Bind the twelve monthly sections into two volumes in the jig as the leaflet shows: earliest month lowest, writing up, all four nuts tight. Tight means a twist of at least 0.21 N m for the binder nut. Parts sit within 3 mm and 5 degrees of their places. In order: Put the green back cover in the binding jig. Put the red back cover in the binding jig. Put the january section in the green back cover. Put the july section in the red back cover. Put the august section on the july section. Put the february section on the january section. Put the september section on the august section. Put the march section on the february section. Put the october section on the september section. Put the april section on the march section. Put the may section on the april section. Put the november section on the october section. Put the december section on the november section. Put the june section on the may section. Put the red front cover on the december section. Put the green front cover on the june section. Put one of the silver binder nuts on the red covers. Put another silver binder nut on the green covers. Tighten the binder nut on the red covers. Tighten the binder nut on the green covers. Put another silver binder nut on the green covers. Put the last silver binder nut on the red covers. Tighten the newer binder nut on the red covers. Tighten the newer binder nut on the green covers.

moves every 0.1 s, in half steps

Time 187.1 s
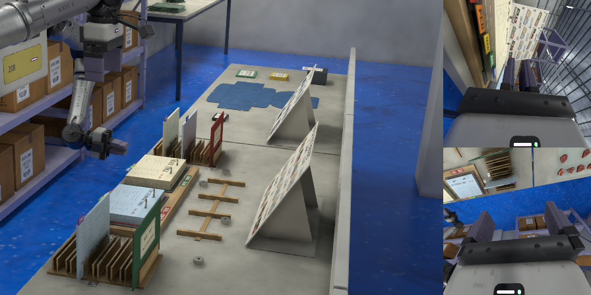C519 R445582592500600500481500402094e390559535 L431687769598512483512401498013e389611821

L571450509505482512500
L589462511507478517500
L597468511506476521500
L597472513506476521500
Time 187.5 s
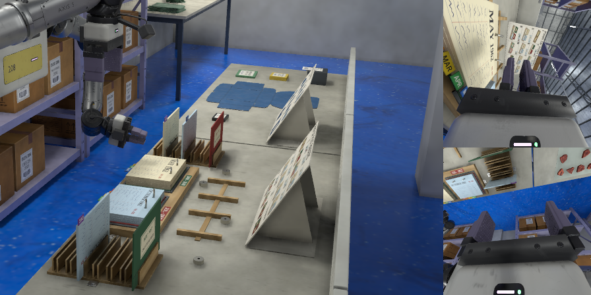C519 R445582592500600500481500402094e390559535 L450676772597525500525403497019e394602824

L597474513508478521500
L595476513508478521500
L589476515508480523500
L581476516510482525500
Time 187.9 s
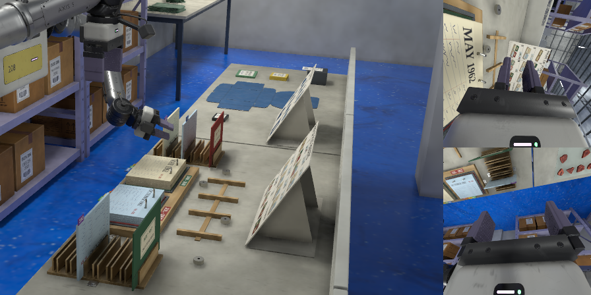C519 R445582592500600500481500402094e390559535 L470671775591539516540408496025e399600823

L569478521510488527500
L556482526508494531500
L544484531505498535500
L538484533505500535500
